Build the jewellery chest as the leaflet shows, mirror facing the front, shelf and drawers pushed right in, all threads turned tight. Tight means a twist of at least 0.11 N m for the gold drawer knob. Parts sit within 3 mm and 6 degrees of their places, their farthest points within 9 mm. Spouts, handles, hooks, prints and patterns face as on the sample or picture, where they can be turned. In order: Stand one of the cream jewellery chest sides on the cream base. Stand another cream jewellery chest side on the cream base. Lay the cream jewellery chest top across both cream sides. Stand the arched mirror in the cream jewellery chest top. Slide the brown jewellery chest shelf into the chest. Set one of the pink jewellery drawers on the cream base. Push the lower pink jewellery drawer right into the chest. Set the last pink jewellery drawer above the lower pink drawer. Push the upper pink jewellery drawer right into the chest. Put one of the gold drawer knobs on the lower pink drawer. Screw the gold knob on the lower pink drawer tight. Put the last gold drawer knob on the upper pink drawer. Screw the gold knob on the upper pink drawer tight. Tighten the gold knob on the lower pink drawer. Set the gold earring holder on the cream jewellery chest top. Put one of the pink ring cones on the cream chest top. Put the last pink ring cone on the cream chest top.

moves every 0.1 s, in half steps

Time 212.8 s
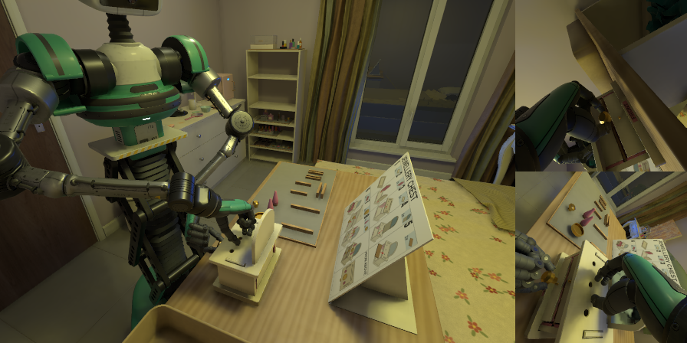C527 R488608374532594487559491580024t515527624i523566625m506567625r490540566l479539560e381545349 L468626384590523462539500592010t515471624i515436625m506455563r490457556l478459551e481568480

Re517448484
Re518452488
Re519454491
R500500500e516464494
hold
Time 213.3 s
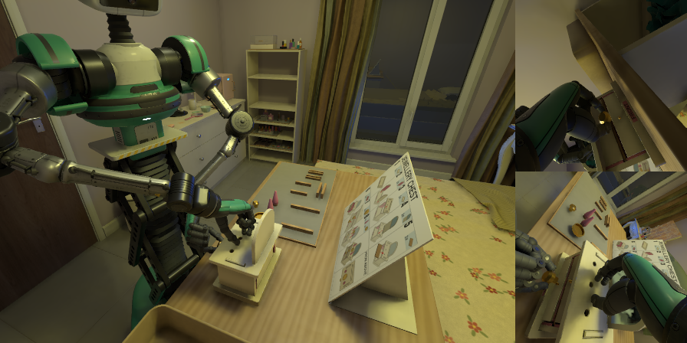C527 R488608374532594487559491580024t514528624i523566625m506567625r490540566l479539560e385533346 L468626384590523462539500592010t515471624i515436625m506455563r490457556l478459551e481569480

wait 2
Rt501499501
R500504500
R500508500
R500512500
R500514500
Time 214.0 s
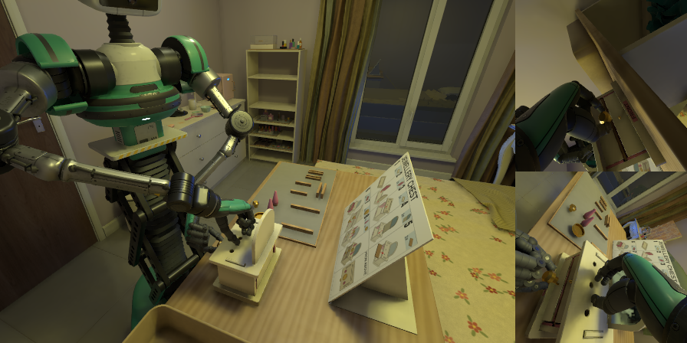C527 R488608374533594487559491580024t514528625i523566625m506567625r490540566l479539560e385532346 L468626384590523462539500592010t515471624i515436625m506455563r490457556l478459551e481568480

Rt502499500
R501514498
R501516498t503498500
hold
Rt504498501
Ri501500500
hold
Lt502487497
Rt504498501
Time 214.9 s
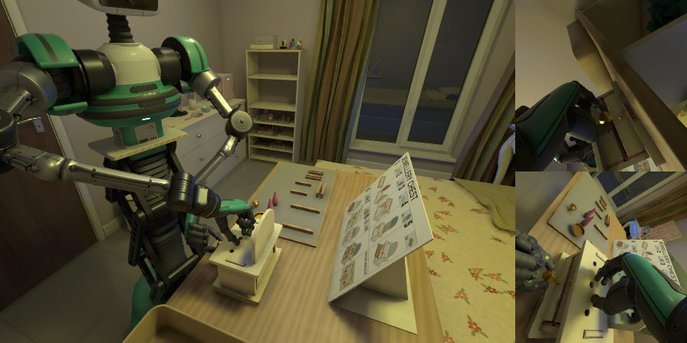C527 R488609374533594487559491580024t514528624i524566625m506567625r490540566l479539560e385532346 L468626384590523462539500592010t515471625i515436625m506455563r490457556l478459551e481568480

R500516500 L503504497
Rt504498501 L505508497499500496500
L507514498496500491500
L509520496494500486500
Rt505498501i499501500 L511526497492500485500
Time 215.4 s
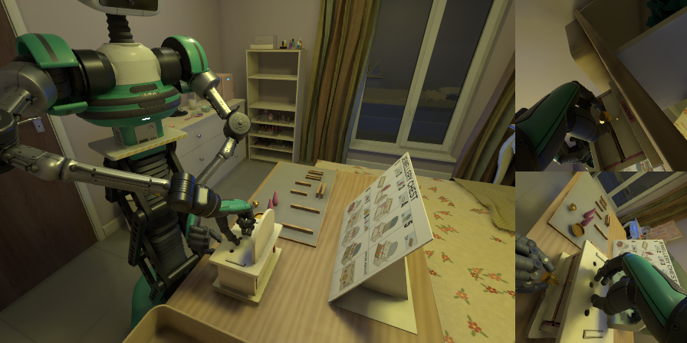C527 R488609374533594486559491580024t514528624i524566625m506567625r490540566l479539560e385532346 L469628384591519462539500592010t516471625i515436625m506455563r490457556l478459551e479570479

L509526496492502485500
L507520496494502486500
L505514495496500491500
Rt505497501i500499500 L504508499497500495500
hold
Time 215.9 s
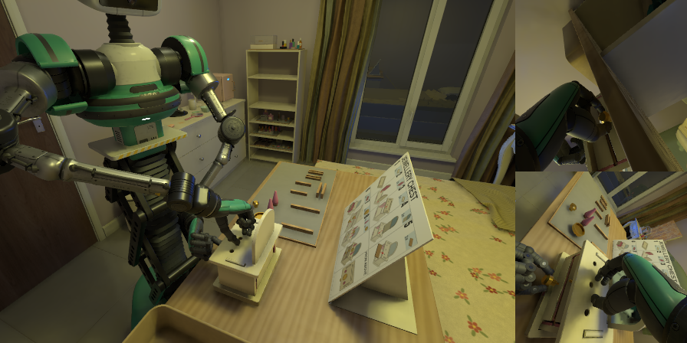C527 R488609374533594486559491580024t515528624i523567625m506567625r490540566l479539560e386532346 L471632383592506461539501592010t516471625i515436625m506455563r490457556l478459551e474573476

L502502499
hold
Lt500487496
hold
L506502500
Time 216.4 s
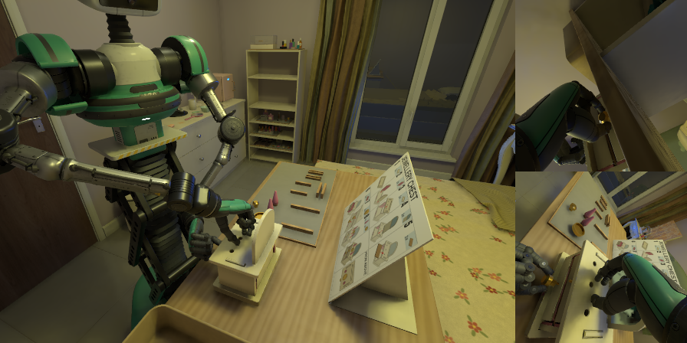C527 R488609374533594486559491580024t515528624i523566625m506567625r490540566l479539560e386532346 L471633383592505461539501592010t515470624i515436625m506455563r490457556l478459551e474573476

L508502500
L509500498
L507500496
L507500496
hold
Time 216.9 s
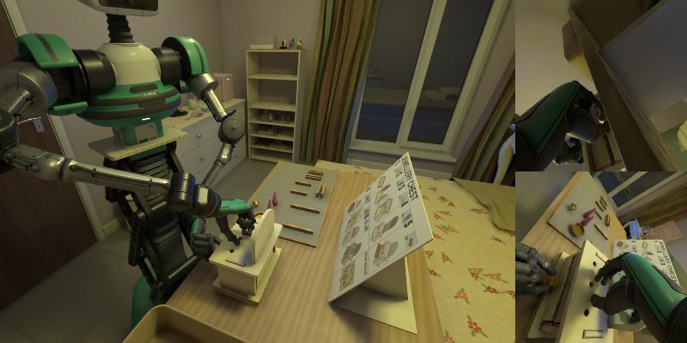C527 R488609374533594486559491580024t515528624i523566625m506567625r490540566l479539560e386532346 L472633383592505461539501592010t515470624i515436625m506455563r490457556l478459551e474573477

L505500497
L507500498
L507500496
Rt506497501 L507502496
hold
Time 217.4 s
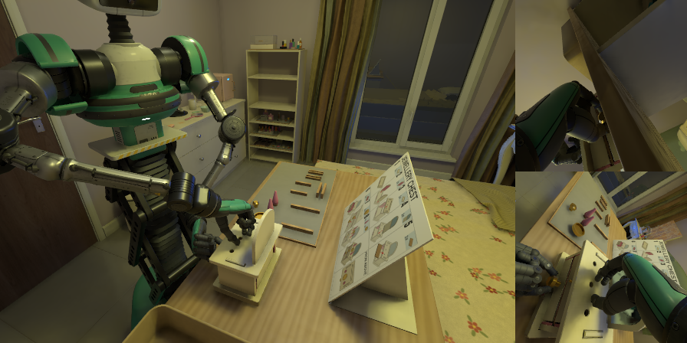C527 R488609374533593486559491580024t515528624i523566625m506567625r490540566l479539560e386532346 L473633382592505461539501592010t515470624i515436625m506455563r490457556l478459551e475572476

L502500499
hold
hold
L502502499
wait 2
Rt505496501 Lt501490498i502510498
Lt500497499i500503499m500500501r500500501l500500501
Lt500505500i500496500m500500502r500501502l500501502
Rt506496502 Li500496500m500500503r500501503
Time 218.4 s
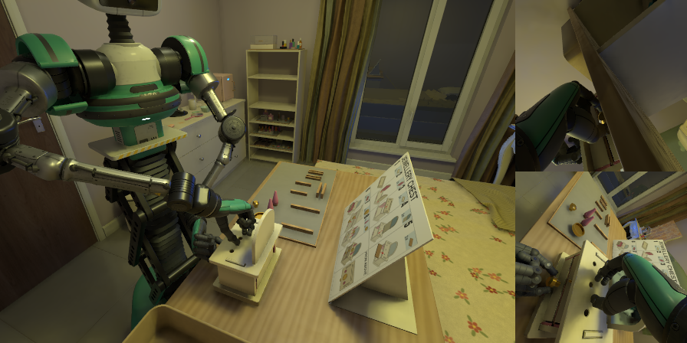C527 R488608374533593486559491580024t515527624i523566625m506567625r490540566l479539560e386532347 L473633382592505461539501592012t515472624i515434625m506455564r490458557l478459552e474572476

Lm500500503l501501502
Lr500500502
Rt505497501 Lm500500502l501500502
Lt500498500i500501500r500500501
R498516499 Lt500494499i500505499m500500502r500500501
Lt501489498i501511498
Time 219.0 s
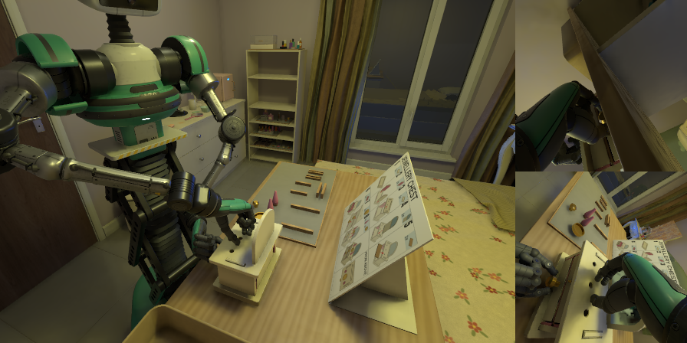C527 R488608374533593486559491580024t515527625i523566625m506567625r490540566l479539560e386532346 L473633382592505461539501592014t515473624i515432625m506455568r490458560l479460555e475572476

Rt505496500 Lt501487498i501513498r500500501
Lt498489498i502512498l500500501
Lm500500501
Lt497489498i504511497
R498516499 Lt496488497i504512496
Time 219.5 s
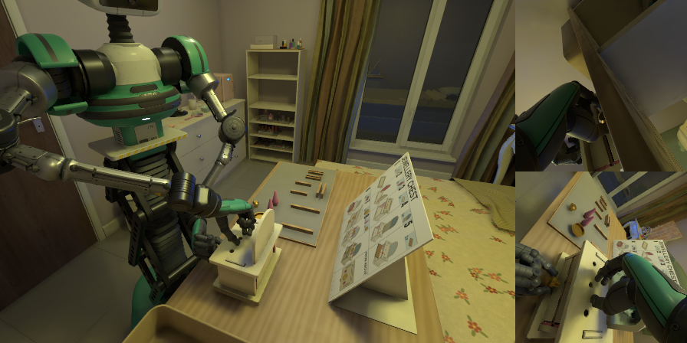C527 R488608374533594486559491580024t515527624i523566625m506567625r490540566l479539560e386532346 L473633382592505461539501592010t513470625i518436626m506456569r490458561l479460556e475572476

Rt505497501 Lt496487497i504512496
Lt497486498i504513497
Lt498486498i503513497
Lt500486498i502513497
Li499513496
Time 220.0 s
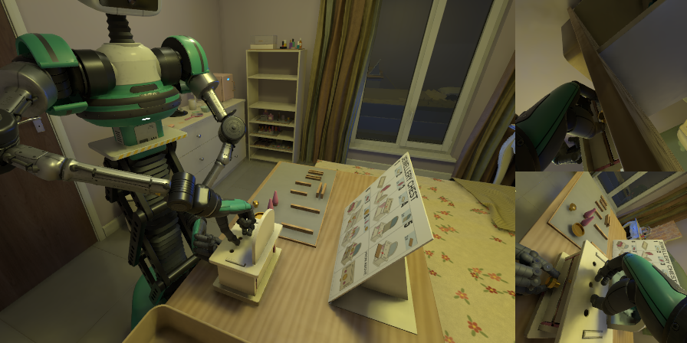C527 R488608374533593486559491580024t515527624i523566625m506567625r490540566l479539560e386532347 L473633382592505461539501592002t503465624i527440626m506456569r490458561l479460556e474572476

Lt497499500i502502499
Lt496502500i504499500
Lt496503500i503498500r500500501
Lt501505500i499495500
Lt508507500i493492500
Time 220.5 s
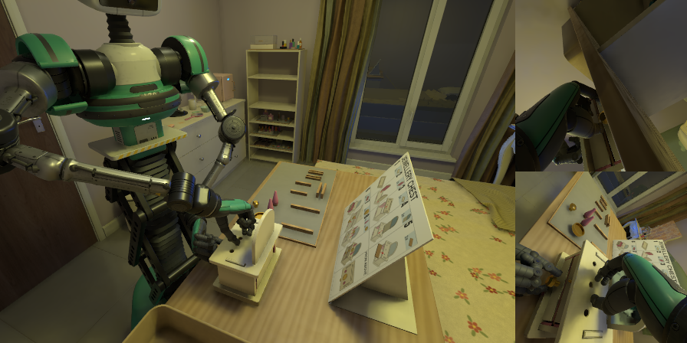C527 R488608374533593486559491580024t515527624i523566625m506567625r490540566l479539560e386532347 L473632382592505461539502592007t500469624i528439625m506456569r490458562l479460556e475572476

L502504501502500501500t514507500i489491500
Lt513505500i488494500
Lt508499500i493501500
Lt504492499i498508499
Rt504497501 Lt502487498i501513498
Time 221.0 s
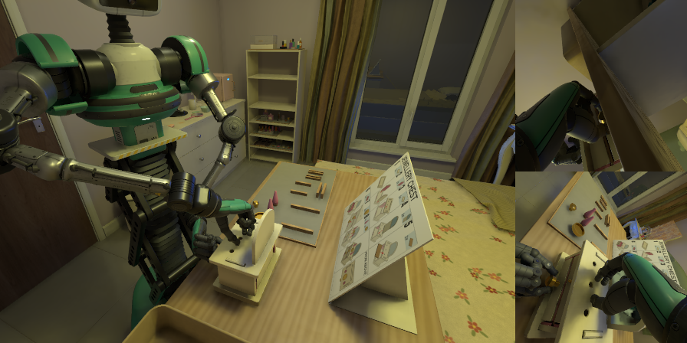C527 R488608374533594486559491580024t515527624i523566625m506567625r490540566l479539560e386532347 L473633382592505461539501592011t515471624i516435625m506456569r490458562l479460556e475572477

Lt499489498i502512498
Lt498490497
Lt497489497i502511497
Lt497489497i503511496
Lt497488498i504512497
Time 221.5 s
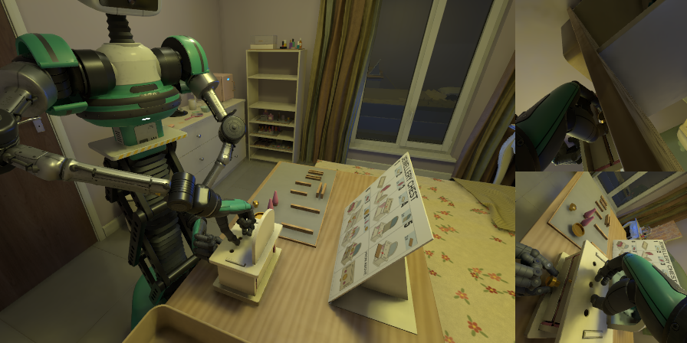C527 R488608374533594486559491580024t515527624i523566625m506567625r490540566l479539560e386532347 L473633382592505461539501592009t511470624i518436625m506456569r490458562l479460556e475572477

Lt497487498i505512497
Lt498486498i504513497
Lt499486498i502513497
Lt500487498i500513497
Lt497498500i502503500
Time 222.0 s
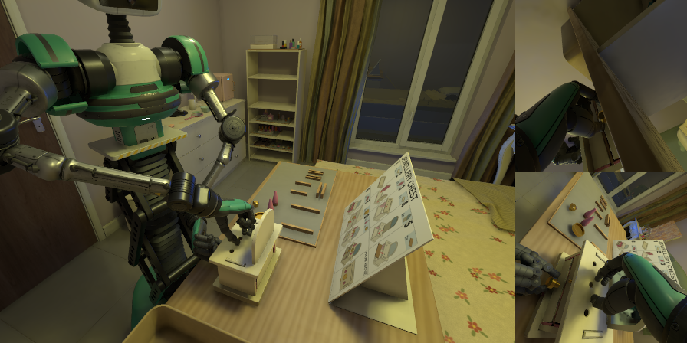C527 R488608374533594486559491580024t515527624i523566625m506567625r490540566l479539560e386532347 L473633382592505461539501592002t503465624i527440626m506456569r490458562l479460556e475572477

Lt496501500i503500499
Lt496502500i504499499
Rt505497501 Lt499503500i502497500
Lt505506500i496493500
Lt512508500i490491500
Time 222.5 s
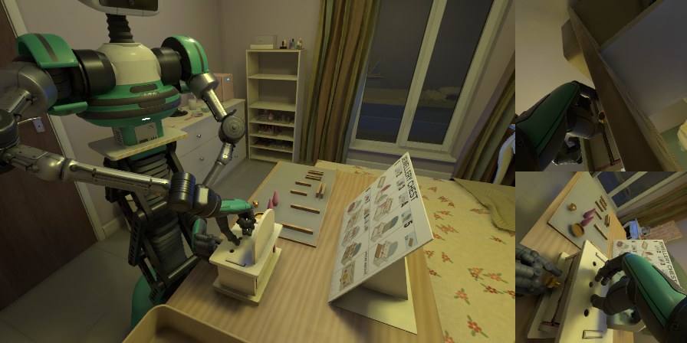C527 R488608374533594486559491580024t515527624i523566625m506567625r490540566l479539560e386532347 L473633382592505461539501592009t503470625i527436625m506456569r490458562l479460556e475572476

Lt514506499i487493500
Lt510502499i490499500
Lt505495499i496506499
Lt502489498i500511498
Lt501488498i501513498
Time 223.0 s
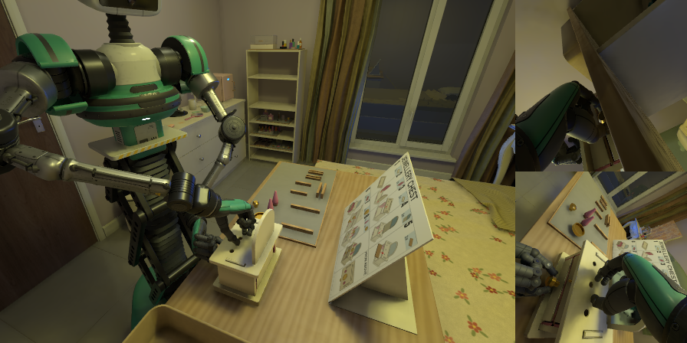C527 R488608374533594486559491580024t515527624i523566625m506567625r490540566l479539560e386532347 L473633382592505461539501592010t515470624i515435625m506456569r490458562l479460556e475572477

Lt499489498i502512498
Lt498489498
Lt497489498i504511497
Lt496488497i504512496
Lt496487497i505513496
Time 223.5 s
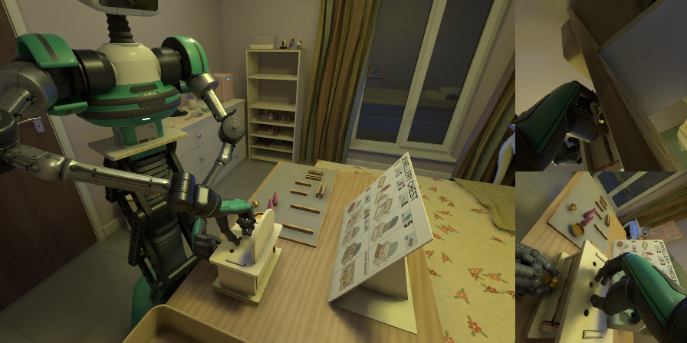C527 R488608374533594486559491580024t515527624i523566625m506567625r490540566l479539560e386532347 L473633382592505461539501592009t510470624i520436626m506456569r490458562l479460556e475572477

Lt497486498i504513497
Lt499486498i503513497
Lt500486498i501513496
Li499513496
Lt496500500i502502499
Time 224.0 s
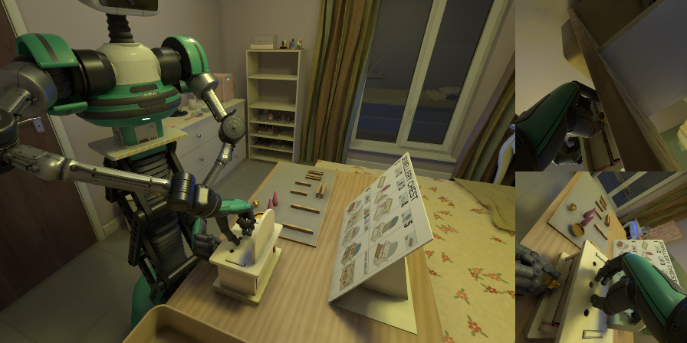C527 R488608374533594486559491580024t515527624i523566625m506567625r490540566l479539560e386532347 L473632382592505461539501592001t502464624i528440626m506456569r490458562l479460556e475572476

Rt505497502 Lt496503500i504499500
Lt497504500i502497500
Lt502506500i498494500
Rt505497501 Lt509508500i492491500
Lt514507500i488492500
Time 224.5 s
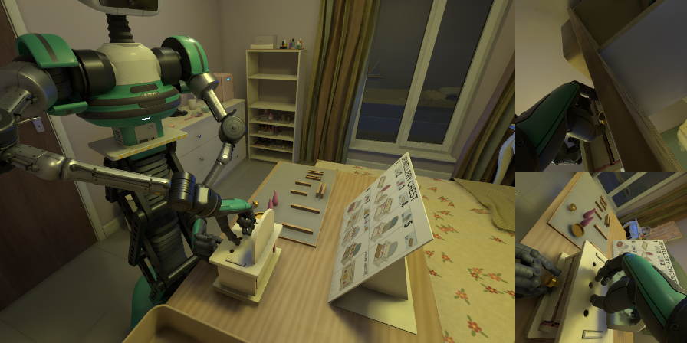C527 R488608374533593486559491580024t515527625i523566625m506567625r490540566l479539560e386532346 L473633382592505461539501592010t503470624i526435625m506456569r490458562l479460556e475572477

Rt505497500 Lt513503500i489497500
Lt508497500i494503500
Lt503491499i498509499
R498516499502500501500 Lt501488498i501513498
Lt498489498i501512498
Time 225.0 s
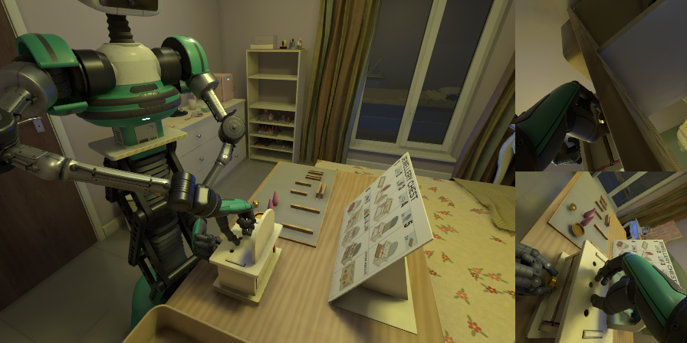C527 R488608374533593486559491580024t515527624i523566625m506567625r490540566l479539560e386532346 L473633382592505461539501592010t515470624i515435626m506456569r490458562l479460556e475572477

Li502511497
Lt497489497i503511497
Lt497488497i505511497
Lt497487497i505512497
Lt497487498i504513497
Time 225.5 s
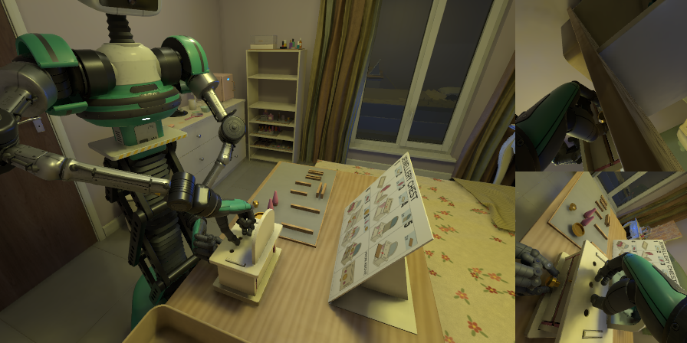C527 R488608374533593486559491580024t515527624i523566625m506567625r490540566l479539560e386532346 L473633382592505461539501592008t510469624i521436626m506456569r490458562l479460556e475572477

Lt498486498i503513497
Rt504497501 Lt499486498i502513496
Lt501486498i500513496
Lt497498500i502503499
Lt495502500i503500500
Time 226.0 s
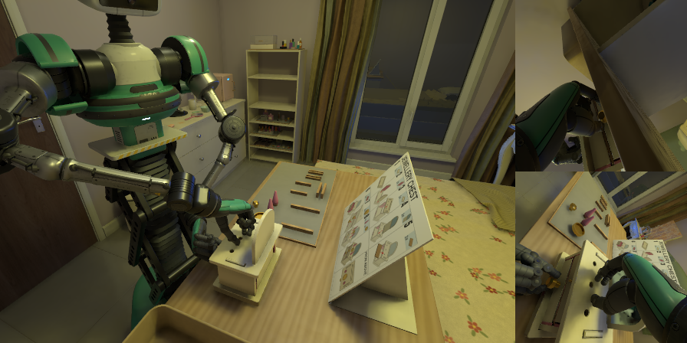C527 R488608374533593486559491580024t515528624i523566625m506567625r490540566l479539560e386532346 L473632382592505461539501592002t502465625i528440626m506456569r490458562l479460556e475572476

Lt496503500i504498500
Lt500504500i500496500
Lt507507500i495492500
Rt504496501 Lt513507500i489491500
Lt514506500i488494500
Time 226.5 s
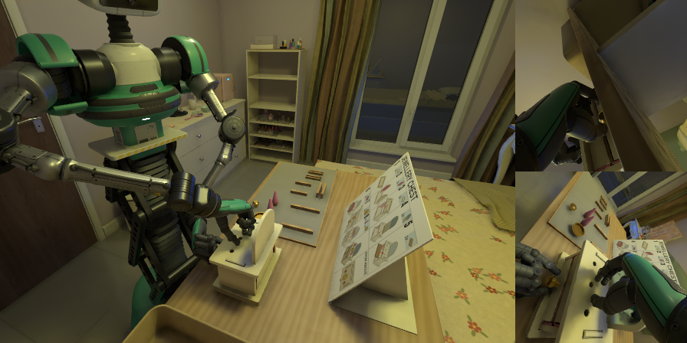C527 R488608374533593486559491580024t515528624i523566625m506567625r490540566l479539560e385532346 L473633382592505461539501592014t509473625i521432625m506456569r490458562l479460556e475572477

Lt509500499i492500499
Lt504494499i497507499
Lt502488498i500512498
Lt499488498i501513498
hold
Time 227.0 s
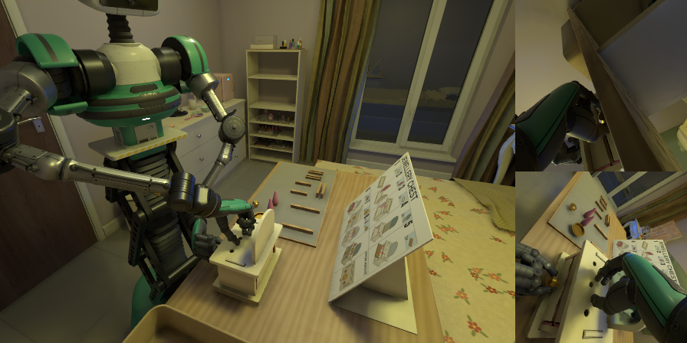C527 R488608374533593486559491580024t515527624i523566625m506567625r490540566l479539560e386532346 L473633382592505461539501592010t515470625i515435625m506456569r490458562l479460556e475572477

Lt498489497i503511497
Lt497489497i504512497
Lt496488497i504512497
Lt496487498i504512497
Lt497486498i503513497
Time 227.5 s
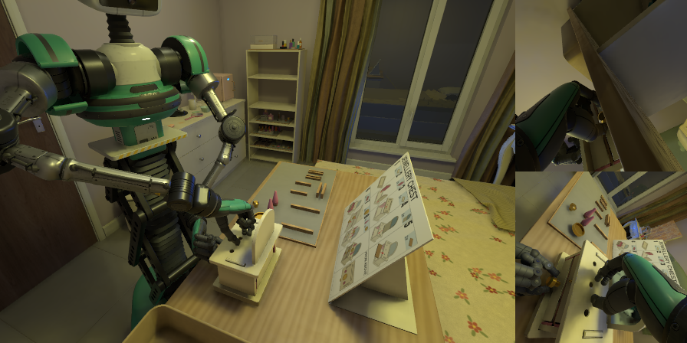C527 R488608374533593486559491580024t515527624i523566625m506567625r490540566l479539560e386532346 L473633382592505461539501592007t507468625i522437626m506456569r490458562l479460556e475572477

Lt499486498i503513497
Rt503496500 Lt501486498i501513497
Lt497497500i503503499
Lt496500500i503501499
Lt496502500i504499500
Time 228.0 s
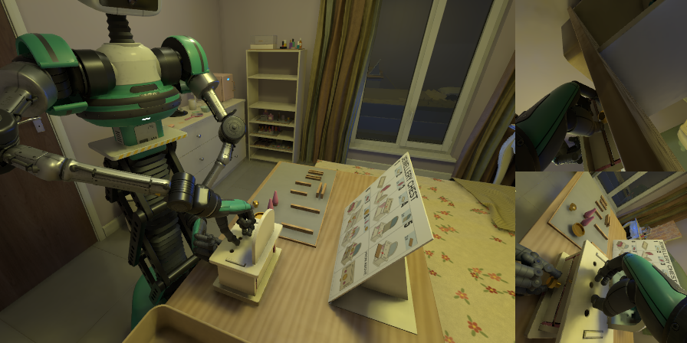C527 R488609374533593486559491580024t514527624i523566625m506567625r490540566l479539560e385532346 L473632382592505461539501592003t501465625i528440626m506456569r490458562l479460556e475572476

Ri501501500 Lt498503500i502497500
R498516499t504497502 Lt504506500i497494500
Lt511508500i491491500
Ri500501501 Lt515507499i488492500
Lt511503500i490498500
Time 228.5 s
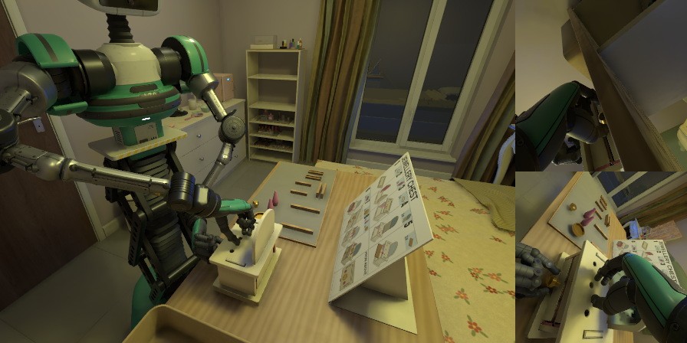C527 R488609374533593486559491580024t514527624i524567625m506567625r490540566l479539560e385532346 L473633382592505461539501592014t510473625i521432625m506456569r490458562l479460556e475572477

Lt506496499i495505499
Lt502490498i499511498
Lt501487498i500512498
Ri500500499 Lt498489498i501511498
Li503511498
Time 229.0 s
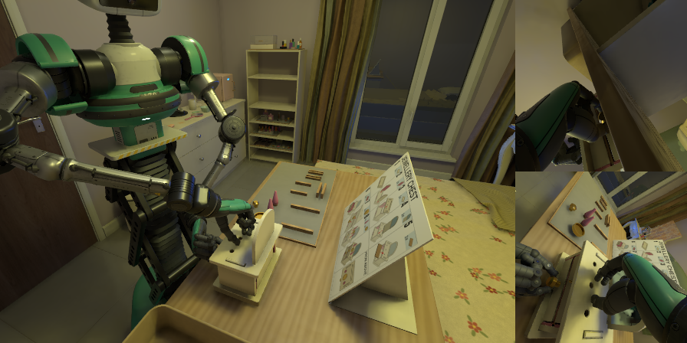C527 R488609374533593486559491580024t514527624i524566625m506567625r490540566l479539560e385532346 L473633382592505461539501592010t514470624i515435626m506456569r490458562l479460556e475572477

Lt498489497i504511497
Lt497488497i504512497
Ri500500501 Lt496487498i504512497
Lt497486498i504513497
Lt498486498i503513497
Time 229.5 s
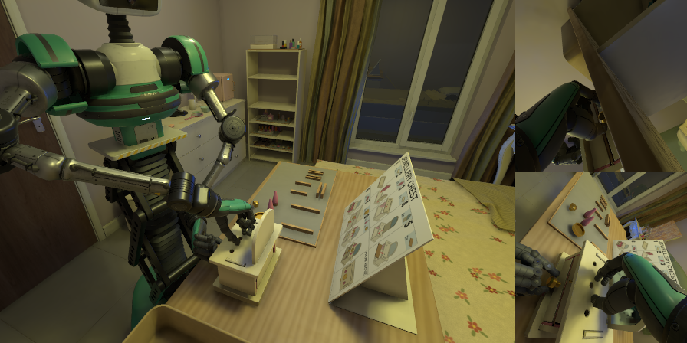C527 R488609374533593486559491580024t514527624i524566626m506567625r490540566l479539560e386532346 L473633382592505461539501592007t508468625i523437626m506456569r490458562l479460556e475572477

Lt499486498i501513497
L503500497i499513496
Lt497499500i503502499
Lt496502500i504499499
Rt505497501 Lt497503500i504497500
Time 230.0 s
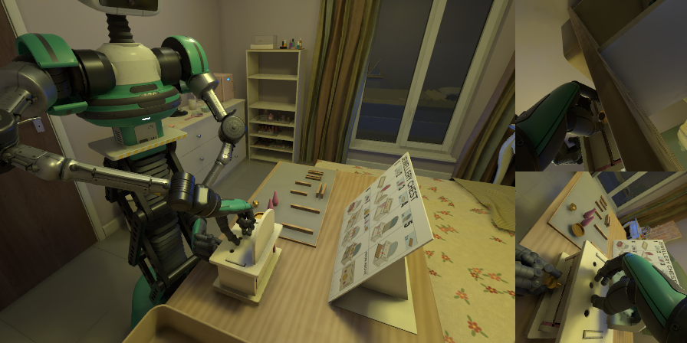C527 R488608374533593486559491580024t514527624i524566626m506567625r490540566l479539560e385532346 L473632382592505461539501592003t499466625i529441625m506456569r490458562l479460556e475572476

Ri500500499 Lt502505500i500495500
Lt508507500i493492501
Lt513507500i488491501
Lt513505500i488495500
Ri500500501 Lt509499499i493501499
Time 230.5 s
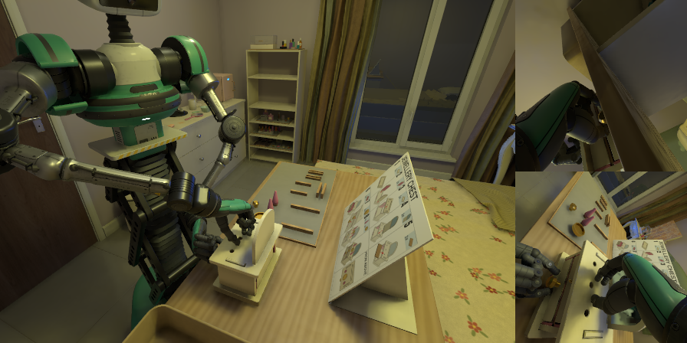C527 R488609374533593486559491580024t514527624i524566625m506567625r490540566l479539560e386532346 L473633382592505461539501592015t513474625i517432626m506456569r490458562l479460556e475572476

Lt504492498i498508498
Lt501488498i500512498
Lt498489498i501512498
Li502511498
Lt497489497i503511497
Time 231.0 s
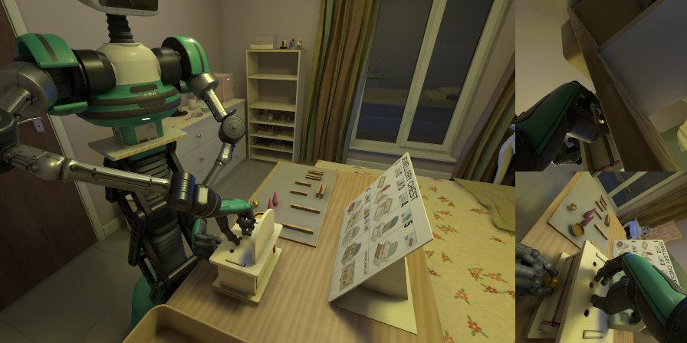C527 R488608374533593486559491580024t514527624i524566626m506567625r490540566l479539560e386532346 L473633382592505461539501592010t514470624i516435626m506456569r490458562l479460556e475572476

Li504512497
Lt497488498i505512497
Rt505497500i500501499 Lt497487498i504513497
Lt497486498i503513497
Lt499486498i502513497
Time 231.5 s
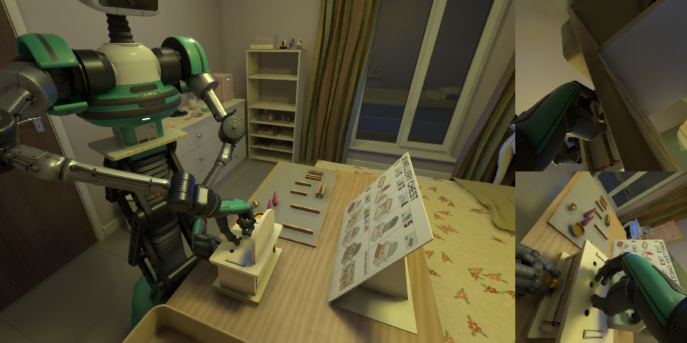C527 R488609374533593486559491580024t514527624i524567625m506567625r490540566l479539560e385532346 L473633382592505461539501592005t505467624i524438626m506456569r490458562l479460556e475572476

Rt505497501 Lt501486498i501513496
Ri500500501 Lt497497500i503503499
Lt496501500i503500499
Lt496502500i504498500
Lt499504500i501496500
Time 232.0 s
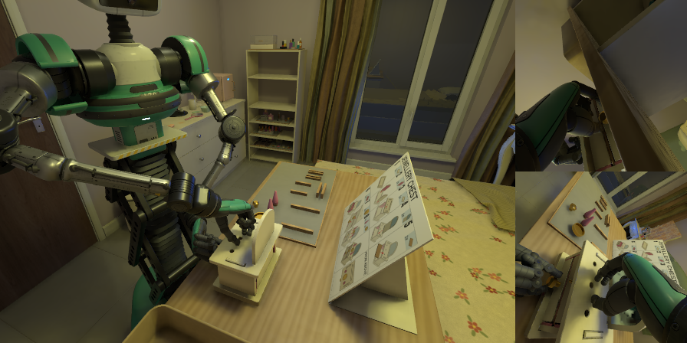C527 R488609374533593486559491580024t514527624i524566625m506567625r490540566l479539560e385533347 L473632382592505461539501592003t499466624i529440625m506456569r490458562l479460556e475572476

Lt506506500i496493500
Rt505498501 Lt512508500i490491500
Lt514506500i487493501
Lt510502499i491499500
Rt506499501 Lt505495499i496506499
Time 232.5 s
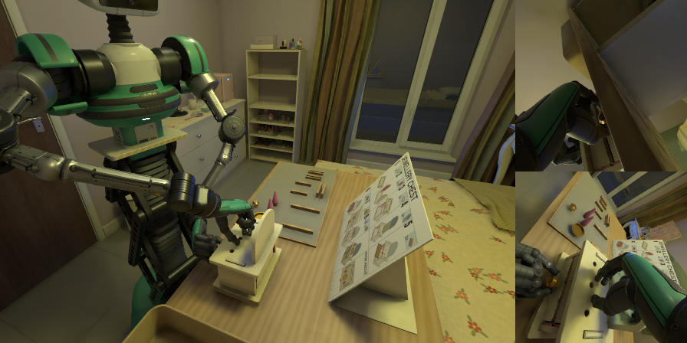C527 R488609374533593486559491580024t514527624i524566625m506567625r490540566l479539560e385533346 L473633382592505461539501592015t514473624i516432625m506456569r490458562l479460556e475572476

Lt502489498i500512498
Rt506499502 Lt501487498i501512498
Lt499489498i502511498
Lt498489498
Lt497489498i503511497
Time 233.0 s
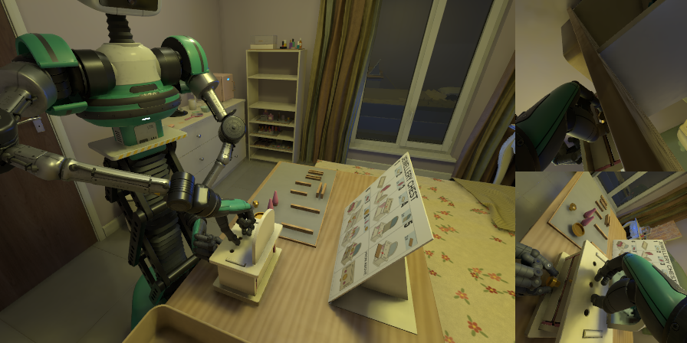C527 R488608374533593486559491580023t515528625i524567626m506567625r490540566l479539560e385532346 L473633382592505461539501592010t514470625i517435626m506456569r490458562l479460556e475572476

R500518500t505498500 Lt496488497i504512496
R500516500t505497500 Lt496487497i504513496
Lt497486498i504513497
Lt499486498i503513497
Lt500486498i501514497
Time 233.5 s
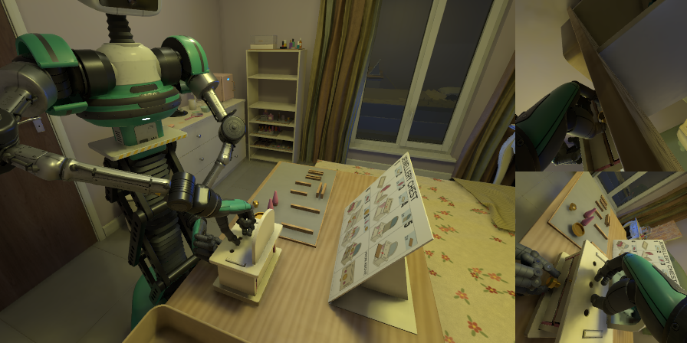C527 R488608374533593486559491580024t515528624i524566626m506567625r490540566l479539560e386532346 L473633382592505461539501592004t505466625i526438626m506456569r490458562l479460556e475572476

Li499513496
Lt497500500i503502499
Lt495502500i504499499
Lt497503500i503497500
R498516499 Lt502505500i498494500
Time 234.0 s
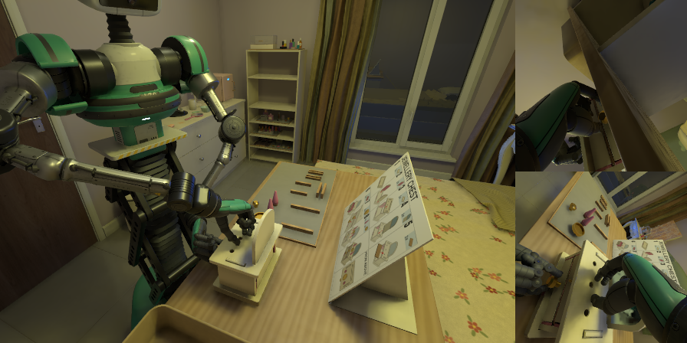C527 R488608374533593486559491580024t515528624i524566626m506567625r490540566l479539560e386532346 L473632382592505461539501592004t499467624i529440625m506456569r490458562l479460556e475572476

Lt510508500i492491501
Rt504497501 Lt514507500i488492501
Lt513504500i489497500
Lt507498499i494503499
Lt503491498i498509498
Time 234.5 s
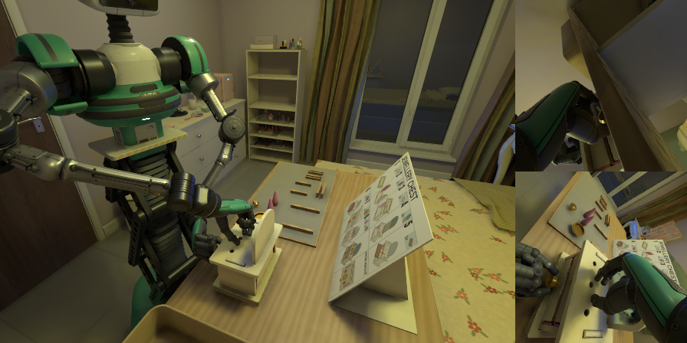C527 R488608374533593486559491580024t515528624i524567626m506567625r490540566l479539560e385532346 L473633382592505461539501592013t515472624i516433625m506456569r490458562l479460556e475572476

Ri500499499 Lt501487498i500513498
Lt499489498i502512498
Lt498489498
Ri500501501 Lt497489498i503511497
Lt497488497i504512496
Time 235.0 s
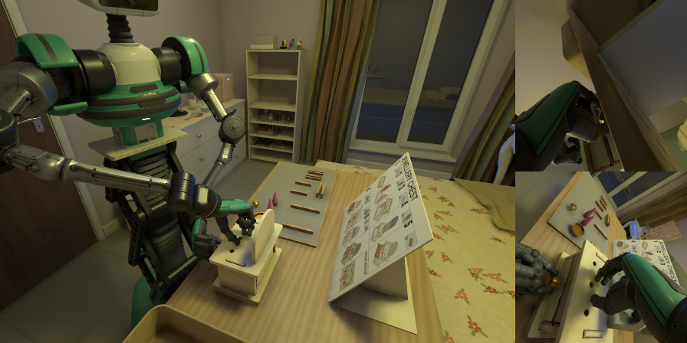C527 R488609374533593486559491580024t515528624i524566625m506567625r490540566l479539560e385532346 L473633382592505461539501592010t512470625i517435626m506456569r490458562l479460556e475572476

Lt497487497i505512496
Rt504496501 Lt497487497i504513496
Lt498486498i503513497
Lt499486498i501513497
Li500513497
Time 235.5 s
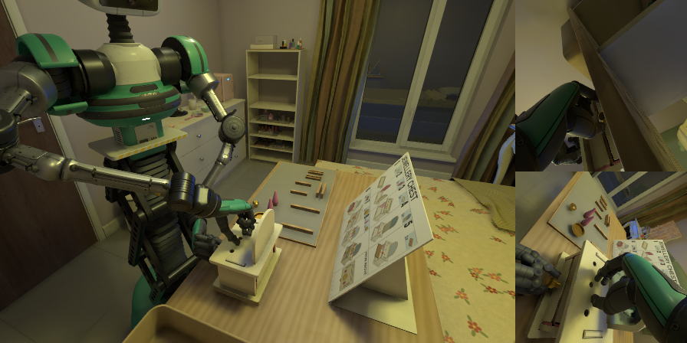C527 R488608374533593486559491580024t515527624i524566626m506567625r490540566l479539560e385532346 L473633382592505461539501592003t503465624i526439626m506456569r490458562l479460556e475572476

Ri500500499 Lt497498500i502503499
Lt496501500i504500499
Lt496502500i504498499
Lt501504500i501496500
Ri500500501 Lt507507500i495492500
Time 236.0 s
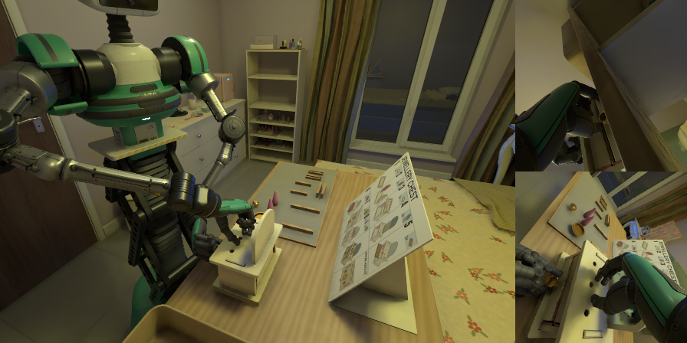C527 R488609374533593486559491580024t515527624i524566625m506567625r490540566l479539560e385532346 L473632382592505461539501592005t500468624i529439625m506456569r490458562l479460556e475572476

Lt513508500i489491501
Lt513506500i487494501
Lt509500500i491500500
Lt505493499i497507499
Lt502488498i500512498
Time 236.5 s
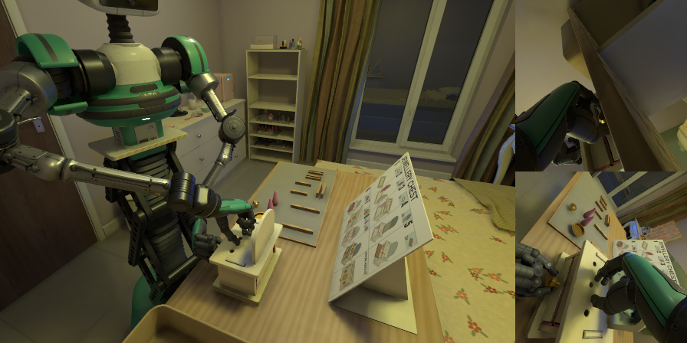C527 R488609374533593486559491580024t515527624i524566626m506567625r490540566l479539560e385532346 L473633382592505461539501592011t515471624i516434625m506456569r490458562l479460556e475572476

Lt499488498i502513498
hold
Ri500500499 Lt498490497i503511497
Lt497489497i503511496
Lt497488497i504512496
